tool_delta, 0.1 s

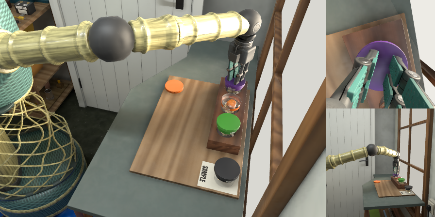R 288 707 870, 2 100 0, 67 -1 -74, 21. Camera 1631, 0 71 70, 100 -1 0

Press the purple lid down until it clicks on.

R499502530501499500499
